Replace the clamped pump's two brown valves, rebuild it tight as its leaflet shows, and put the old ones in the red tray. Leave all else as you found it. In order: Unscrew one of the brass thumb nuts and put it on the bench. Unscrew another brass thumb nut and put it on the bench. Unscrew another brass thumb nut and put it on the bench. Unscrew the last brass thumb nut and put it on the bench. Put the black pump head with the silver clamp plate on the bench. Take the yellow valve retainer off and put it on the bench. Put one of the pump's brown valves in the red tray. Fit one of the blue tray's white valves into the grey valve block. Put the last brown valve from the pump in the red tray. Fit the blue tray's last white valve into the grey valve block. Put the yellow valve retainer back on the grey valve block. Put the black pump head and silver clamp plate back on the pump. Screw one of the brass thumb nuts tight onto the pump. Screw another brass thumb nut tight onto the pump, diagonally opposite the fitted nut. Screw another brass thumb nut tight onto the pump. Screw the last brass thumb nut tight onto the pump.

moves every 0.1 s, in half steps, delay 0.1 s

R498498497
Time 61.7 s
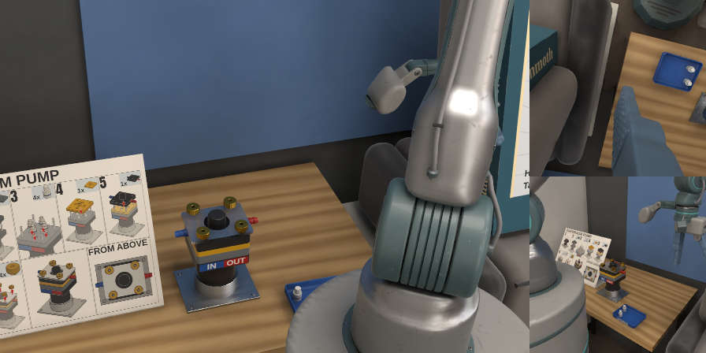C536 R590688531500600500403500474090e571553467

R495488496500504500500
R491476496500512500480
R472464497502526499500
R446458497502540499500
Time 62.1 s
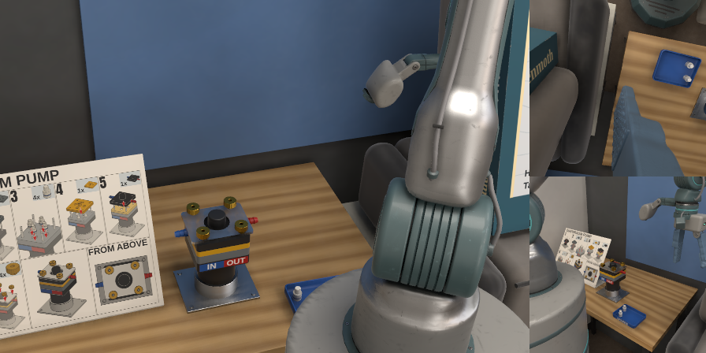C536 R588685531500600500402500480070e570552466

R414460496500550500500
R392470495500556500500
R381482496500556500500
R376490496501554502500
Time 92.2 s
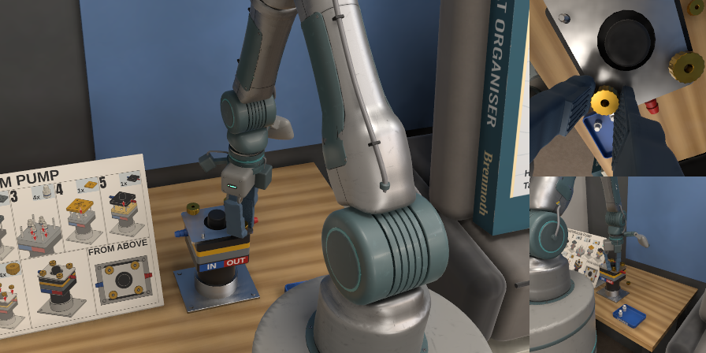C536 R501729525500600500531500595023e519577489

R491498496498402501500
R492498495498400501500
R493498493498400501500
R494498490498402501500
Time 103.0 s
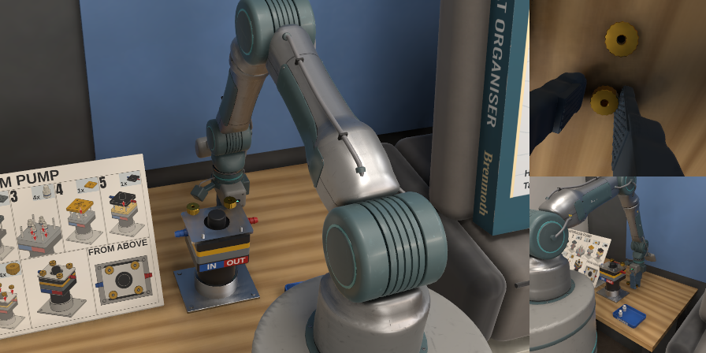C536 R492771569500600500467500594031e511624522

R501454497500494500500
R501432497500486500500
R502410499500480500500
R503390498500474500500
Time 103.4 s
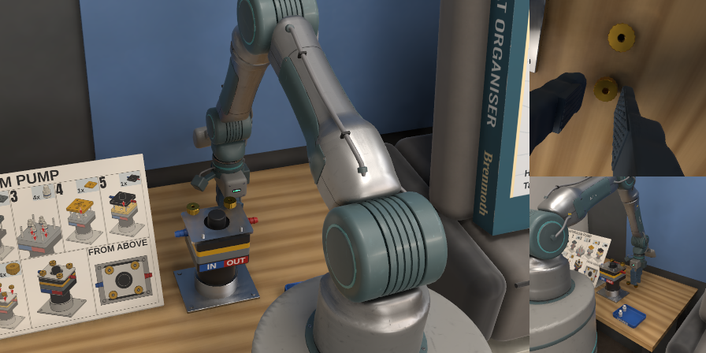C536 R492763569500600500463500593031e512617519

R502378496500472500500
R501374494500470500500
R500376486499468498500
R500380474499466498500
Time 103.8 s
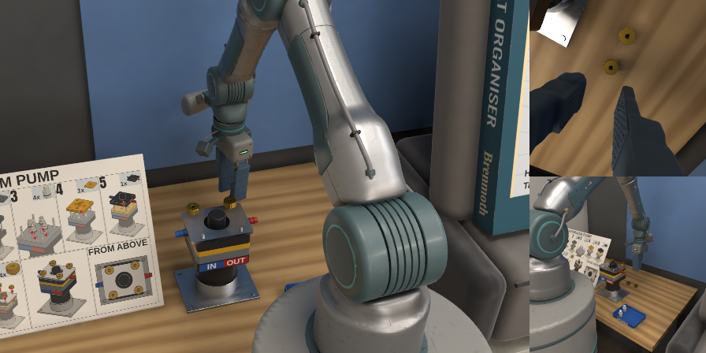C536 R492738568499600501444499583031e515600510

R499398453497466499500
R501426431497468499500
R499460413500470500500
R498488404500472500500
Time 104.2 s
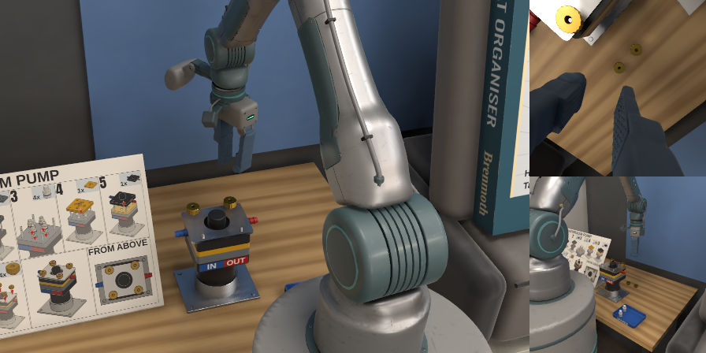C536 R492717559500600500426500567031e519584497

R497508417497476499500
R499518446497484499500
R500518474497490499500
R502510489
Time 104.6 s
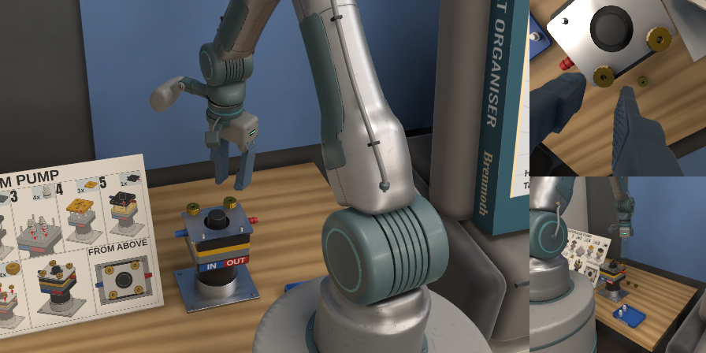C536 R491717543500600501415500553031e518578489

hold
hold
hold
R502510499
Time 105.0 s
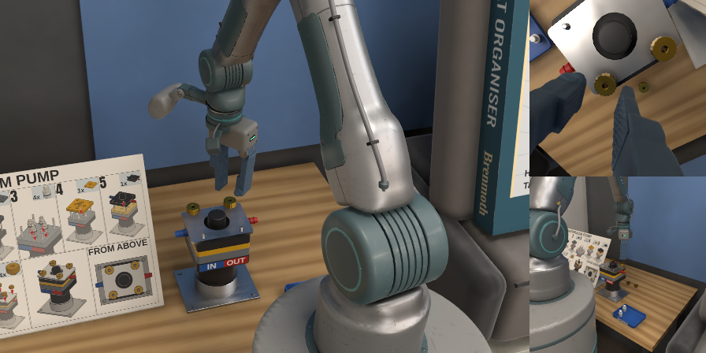C536 R491719542500600500414500551031e518578489

R502522499
R502532499
R501534497501500502500
R502530496
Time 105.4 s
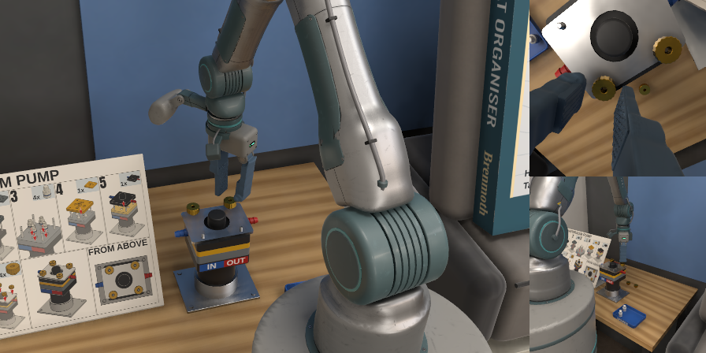C536 R491723542500600500414500551031e516580492

R503522498500500500481
R505512497
R505502497
hold
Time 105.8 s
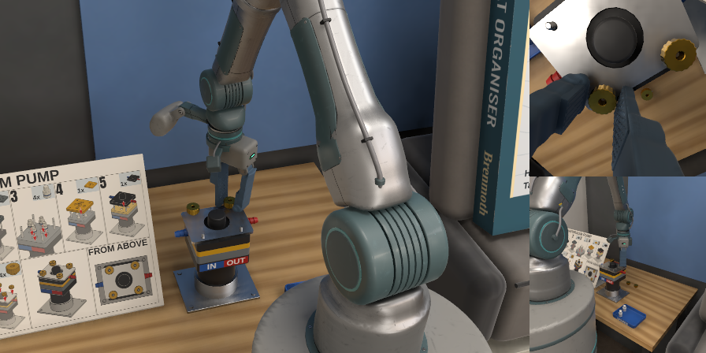C536 R492729542500600499414501551024e515583495

hold
hold
hold
R500498496500470500500
R500498493500440500500
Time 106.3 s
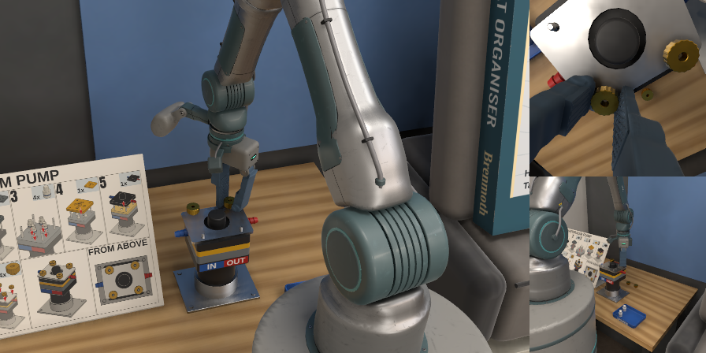C536 R492729541499600500414500551023e515583495

R501498490502416499500
R501498490502406499500
R502498489499400498500
R504498488499400498500
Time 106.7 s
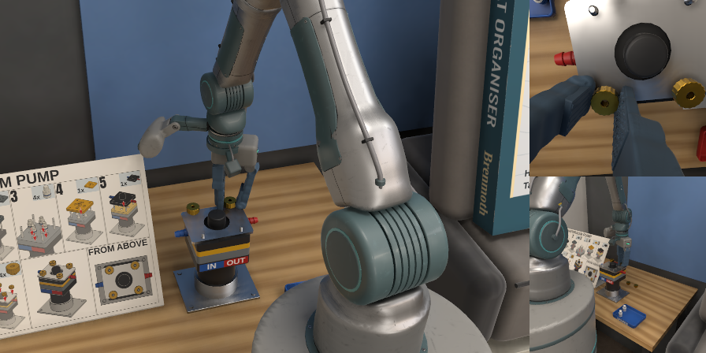C536 R491729540499600501400499497023e515583494

R507498488499400498500
R508498490499402498500
R509498492499412498500
R507498493501428497510
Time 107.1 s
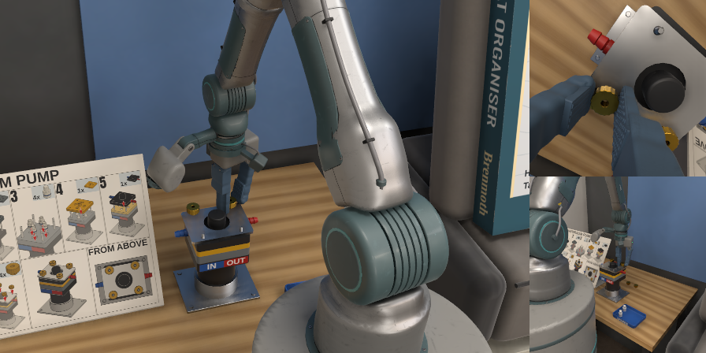C536 R492729538499600500428499430023e515582493

R504498495501458497500
R501498494
R501496497499498498500
R505496497500500500500
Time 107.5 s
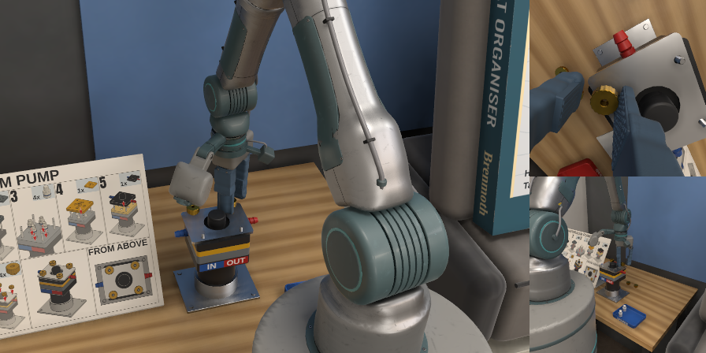C536 R493729537500600500456500410033e516582493

R518498495
R533498493
R537498498
R534496512
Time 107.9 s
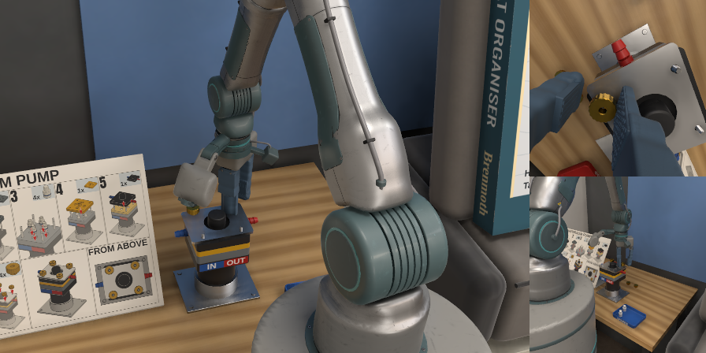C536 R496729536500600500457500410033e517581493

R524496527
R510496538
R493496540
R478496540
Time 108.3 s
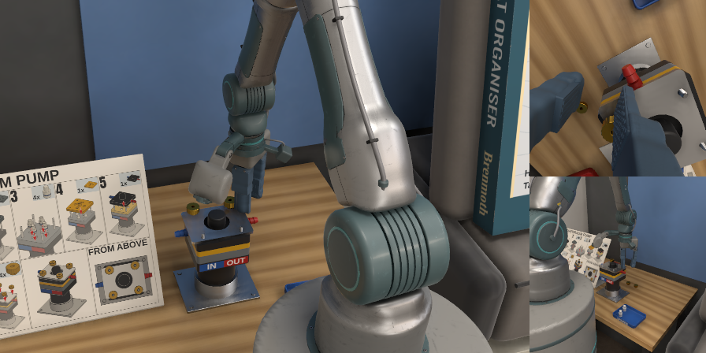C536 R501729539500600499457499410033e520581495

R468496528
R466496514
R462496500
R459498488
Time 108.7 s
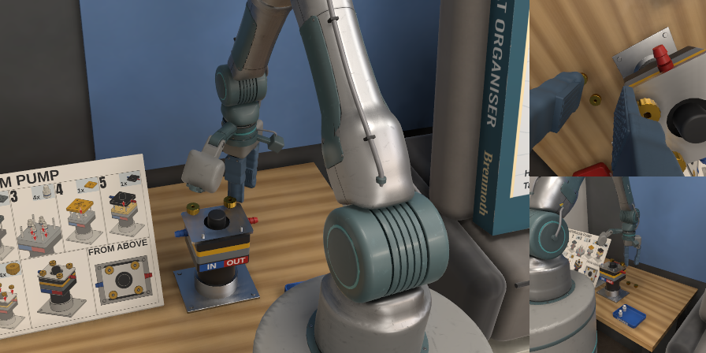C536 R497729547500600500457500410033e518584497

R466498477
R476498473
R490498462
R507498460
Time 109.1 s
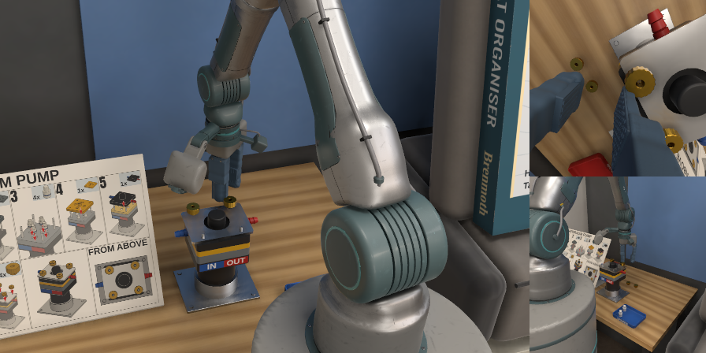C536 R489728545500600501457501410033e514584495

R526498467
R540498474
R541498483
R540500489
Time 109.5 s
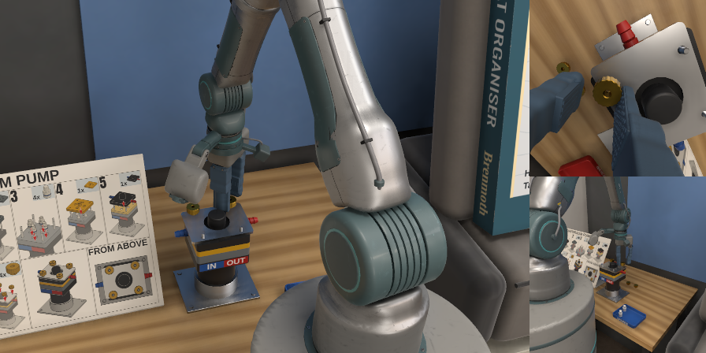C536 R492728538499600500456500410033e516582493

R537498498
R534498512
R523498528
R510498538
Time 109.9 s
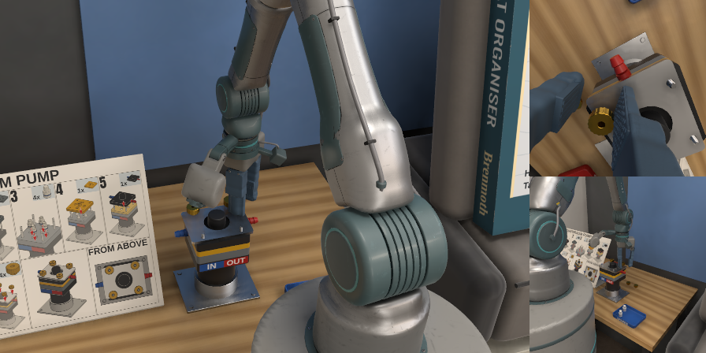C536 R499728536499600499457499410033e519580493

R493498538
R478496540
R468496528
R466496514
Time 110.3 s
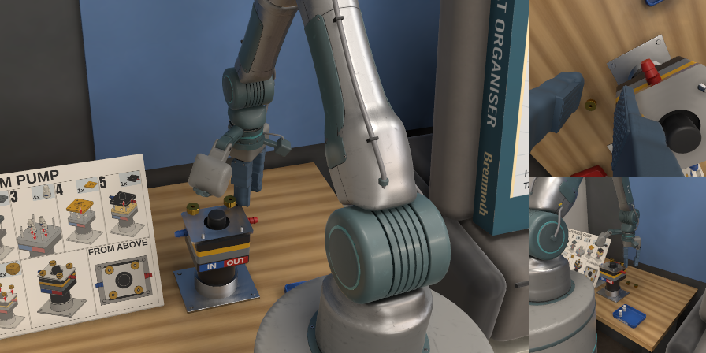C536 R500729544500600499457499410033e520583496

R460496500
R459496488
R466498477
R476498473
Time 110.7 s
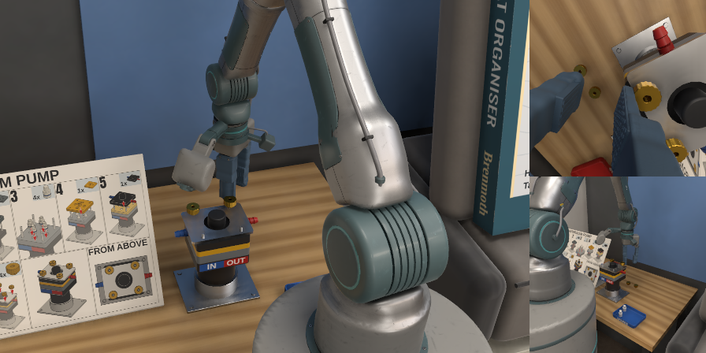C536 R492728546500600500457500410033e516584496

R490498462
R507498460
R527498464
R542498473
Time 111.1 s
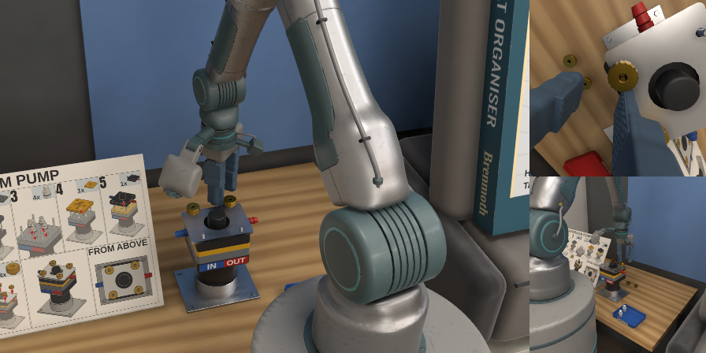C536 R488728541499600501457501410033e514583494

R542498485
R537500488
R535500499
R534498512
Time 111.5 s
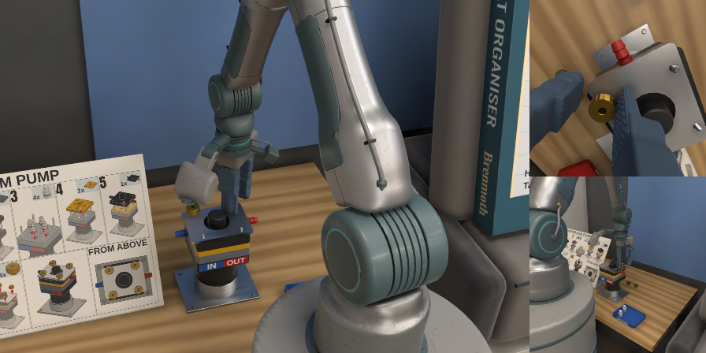C536 R496728536499600500456500410033e517581493

R526498529
R511498540
R493498540
R479496537
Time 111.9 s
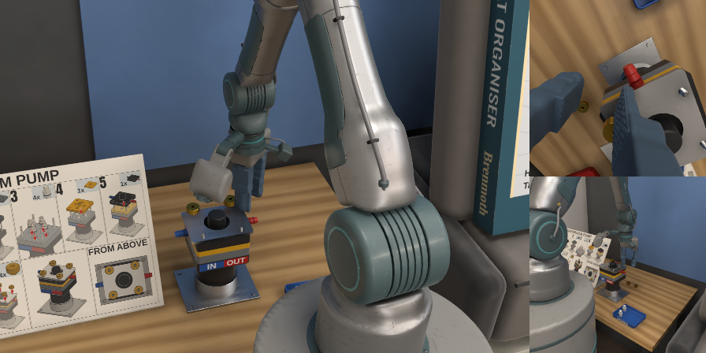C536 R501728539500600499457499410033e520581495

R472496523
R470496512
R462498500
R460498490
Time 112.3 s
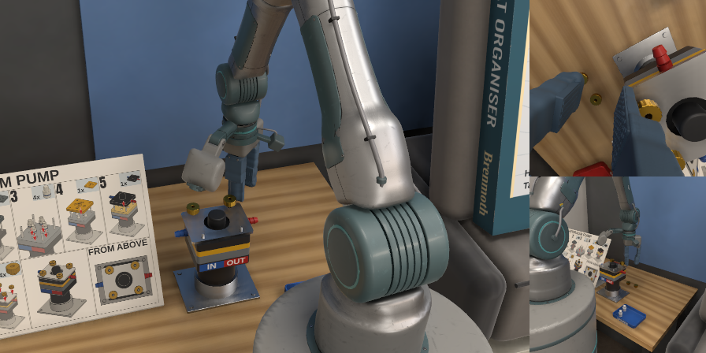C536 R497728547500600500456500410033e518584497

R468498480
R479498471
R492498462
R508496464
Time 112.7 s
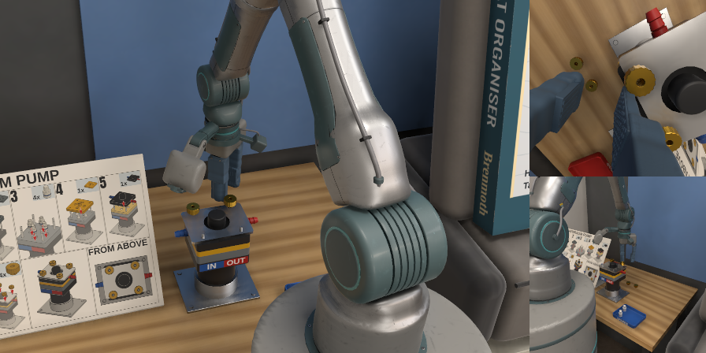C536 R489728544500600501456500410033e514584495

R526498469
R536498479
R524498489
R507498493500500500486
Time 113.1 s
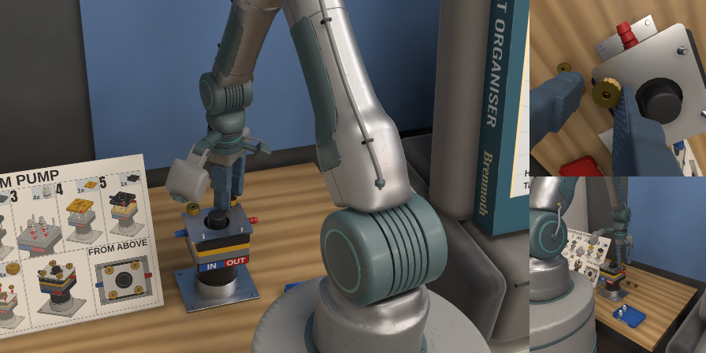C536 R492728538499600500456500410033e516581493

hold
hold
hold
hold
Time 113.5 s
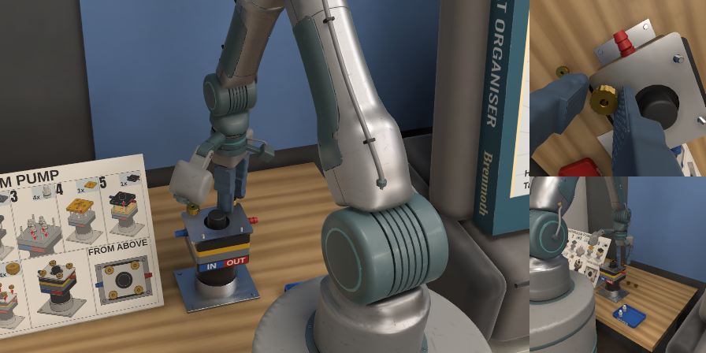C536 R493728537499600500456500410024e516581493

hold
R503498498500500500495
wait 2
R502484496
R503468498
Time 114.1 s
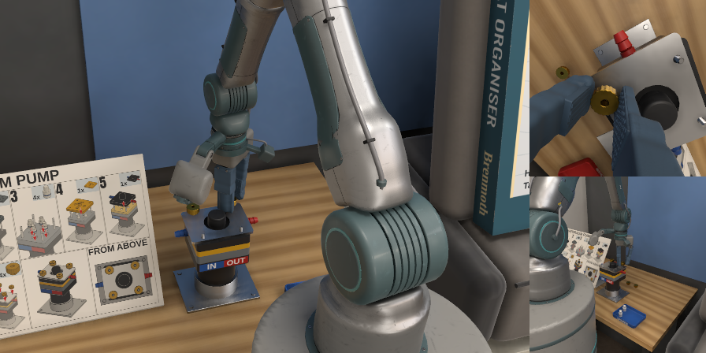C536 R493728537500600500456500410024e516581493

R504456500500498500500
R512454504500492500500
R531462518500478500500
R553474535499462498500
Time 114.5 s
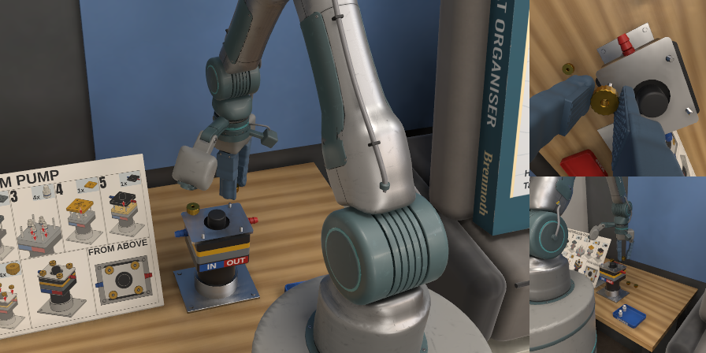C536 R495719538499600500461500408024e519577488

R575486550499446498500
R589496557502434499500
R590518559502434499500
R581544553502440499500
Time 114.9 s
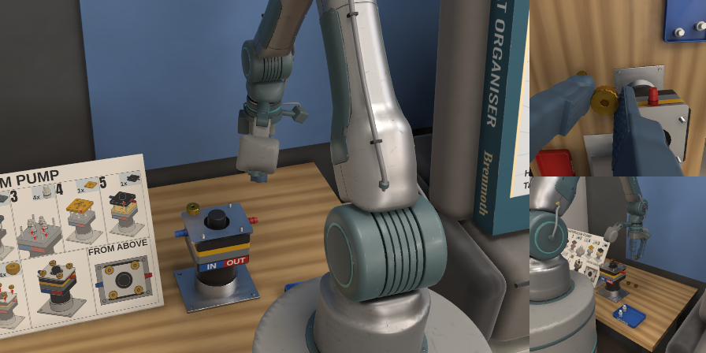C536 R510718549499600500502500400024e527577492

R559576540501454497500
R539600527502470496500
R520612513503484498500
R507616503
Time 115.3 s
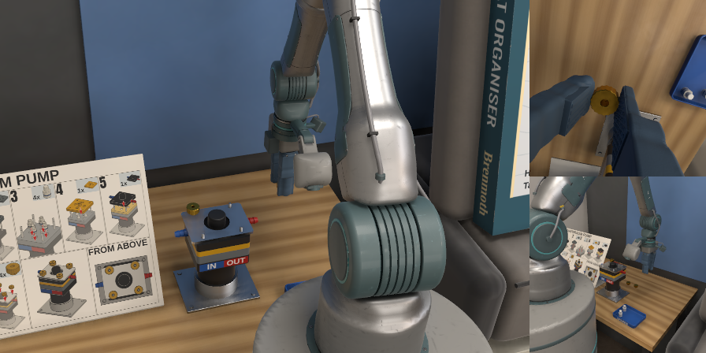C536 R522735558500600499531499405024e532588505

R501616497502498499500
R499612498
R499596498
R498578497
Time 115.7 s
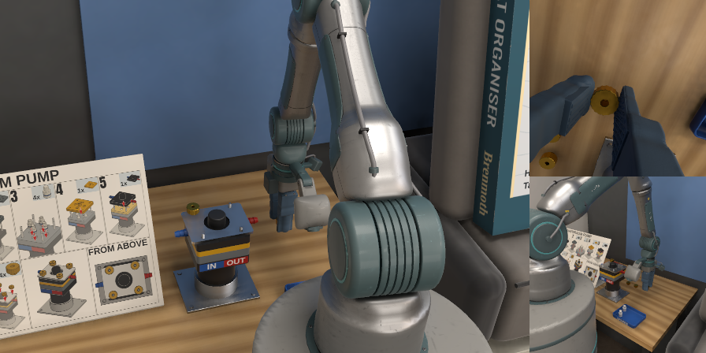C536 R523760558500600499533499406024e530605518

R498552497
R499532498
R501516497
R501508497
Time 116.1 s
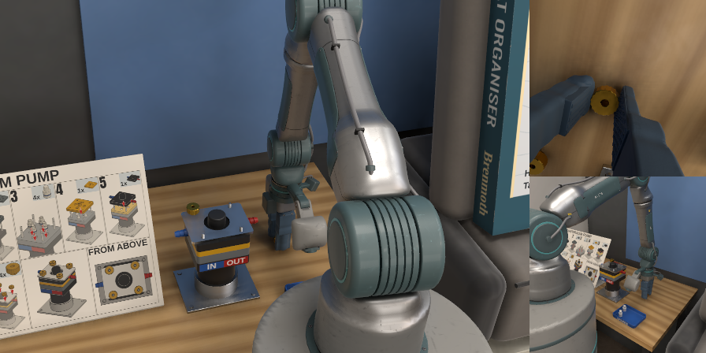C536 R523771558500600500533500406024e529616523

R499502498
hold
hold
R499498498501500502510
R501498497501500502507
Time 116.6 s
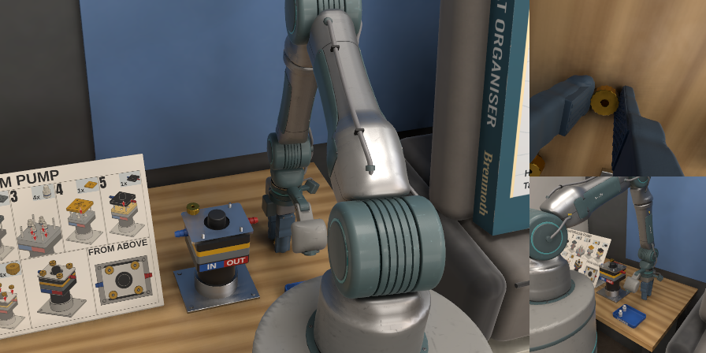C536 R522771558500600500533500406024e529617524

R501498497500500500500
hold
R501496497
hold
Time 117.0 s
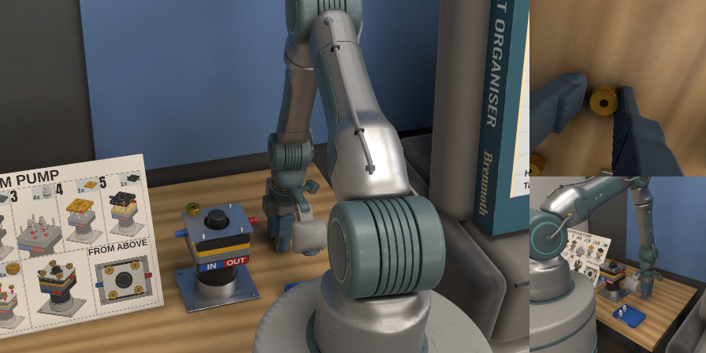C536 R522772558500600500533500406031e529617524

R501488494
R501476494500502500500
R501458497500506500500
R501438497500514500500
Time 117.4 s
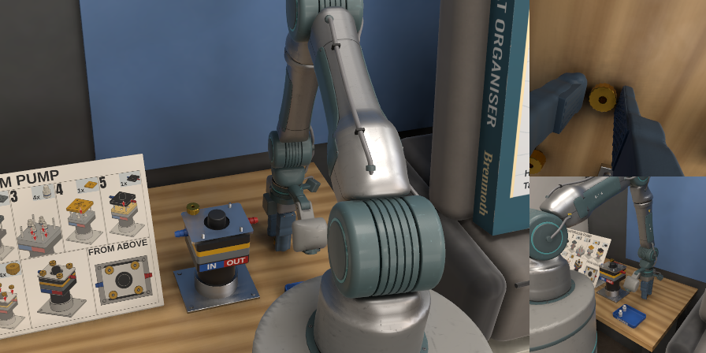C536 R523769557500600500533500405031e529615523

R499416498500524500500
R501396497500530500500
R501384497500534500500
R497380495498536501500
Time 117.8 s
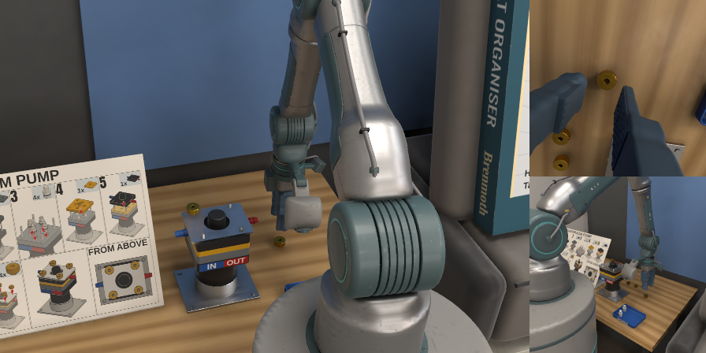C536 R523753557500600501517501402031e531601516

R486382490498538501500
R472386482500542500500
R450400470499546498500
R426420459497548499500
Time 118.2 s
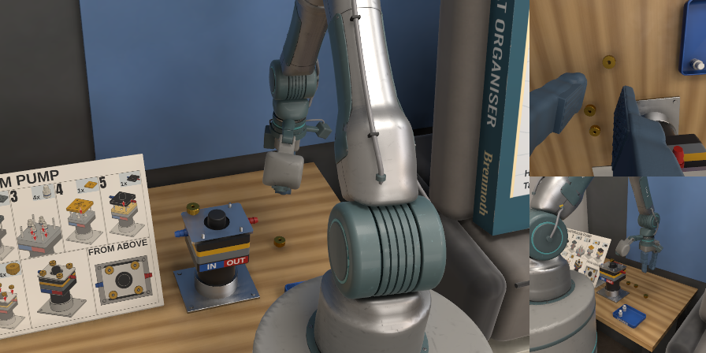C536 R520728555500600501489501401031e532584501

R409446451498546501500
R399470446498542501500
R394488442498538501500
R394498442501536502500
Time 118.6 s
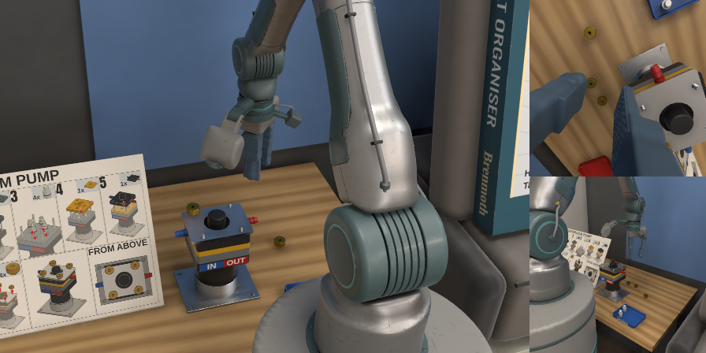C536 R502715546500600500456500410031e524576489

R400504443501534502500
R408508449499532503500
R427512461499526503500
R455516474499520503500
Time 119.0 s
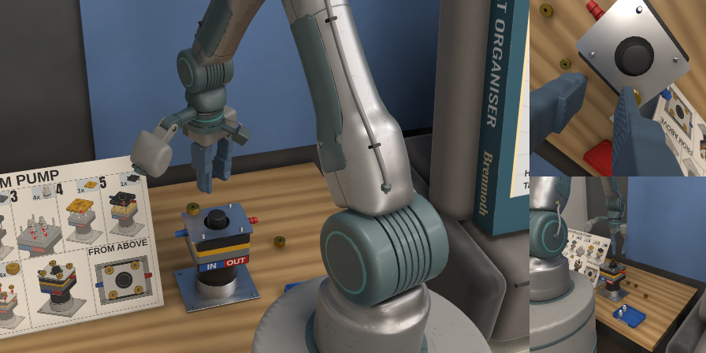C536 R481716535501600501434501425031e513576484

R479514485499512503500
R494506494
R501500497498500501500
hold
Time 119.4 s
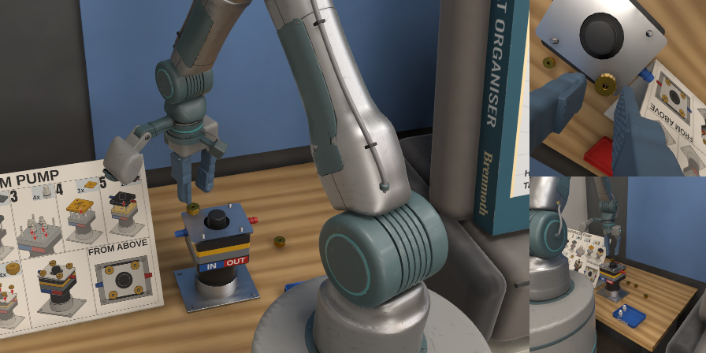C536 R474719531500600501427501432031e509578484

hold
R502510499
R502524499
R502532499
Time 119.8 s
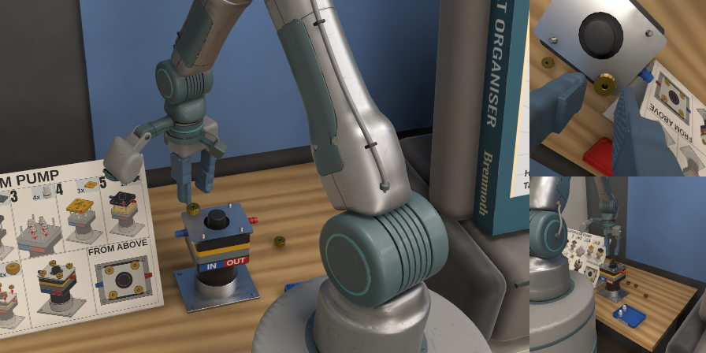C536 R474720531500600500427500432031e508578484

R502532499
R502530499
R502524499501500502481
R504512500
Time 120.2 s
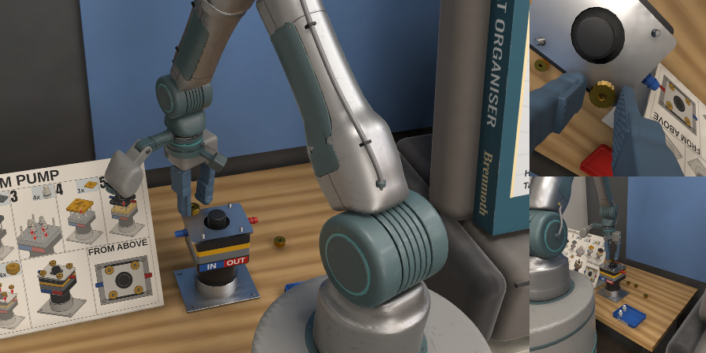C536 R474727531500600500427500432031e506582488

R506502501
R506498501
hold
hold
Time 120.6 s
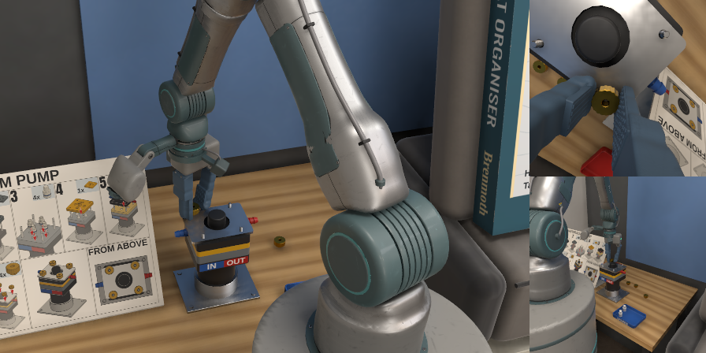C536 R475729532499600500427500432022e505584489

hold
hold
R504496495502470499500
R507496493502440499500
R509496492502416499500
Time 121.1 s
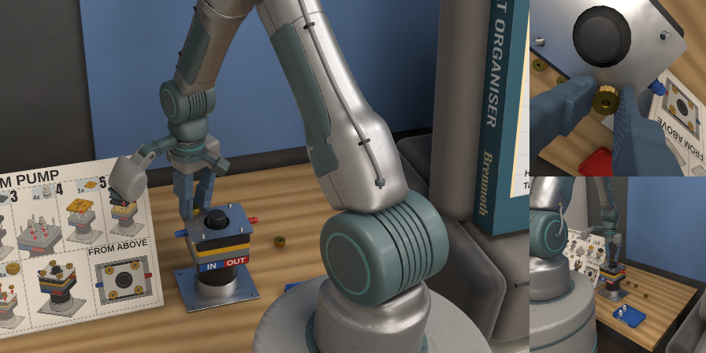C536 R475729532499600500433499426022e506584489

R510496494501404497500
R511496495502398499500
R512496497502398499500
R513496499502400499500
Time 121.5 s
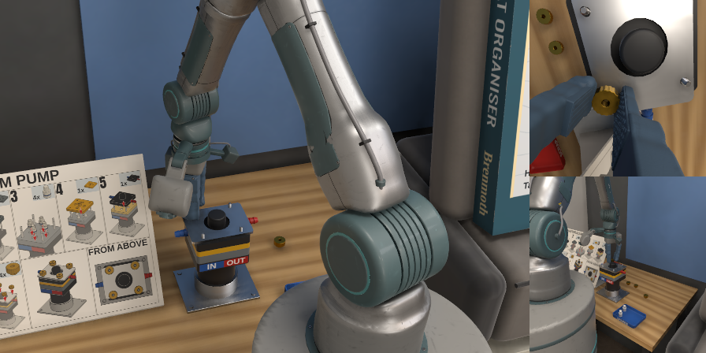C536 R476729531499600500493500400022e506583489

R512496500502402499500
R511496502502412499500
R508496502502428499511
R507496500502458499500
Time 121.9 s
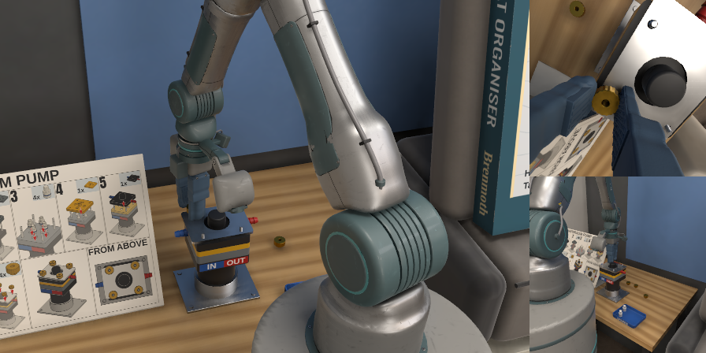C536 R478729532499600499561500420022e507583490

R505496497
hold
R504498502
R510498515
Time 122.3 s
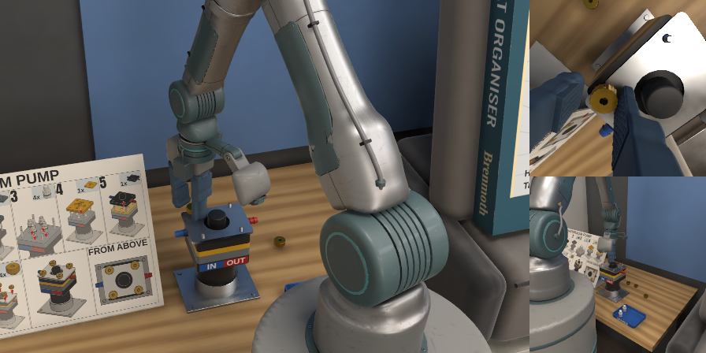C536 R479729532500600499574500433033e508583490

R516498528
R512496533
R498496534503500501500
R480496532
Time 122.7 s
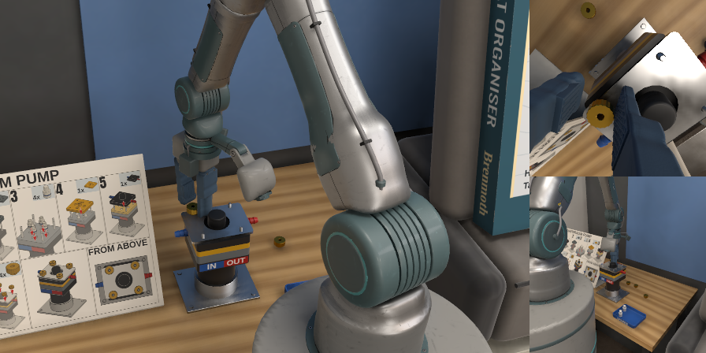C536 R482729535500600499574499433033e509584492

R465496523
R461496501
R460496485
R467496474
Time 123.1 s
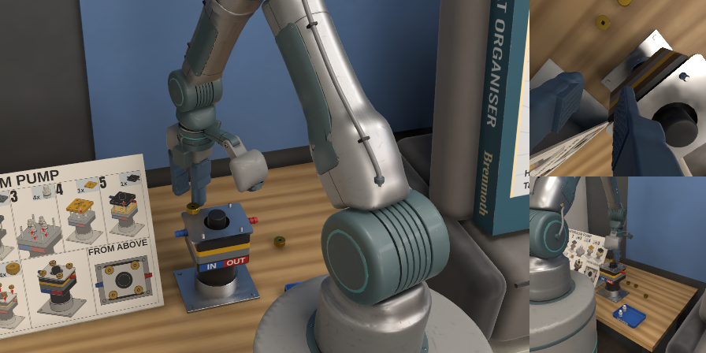C536 R477729541500600500575500433033e507586493

R476496470
R489496460
R499498453
R511498457
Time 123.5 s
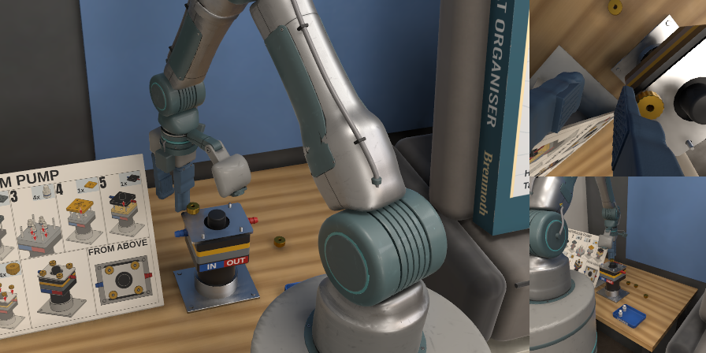C536 R470729536500600501575500433033e504585490

R519498467
R533498477
R538498492
R539498513
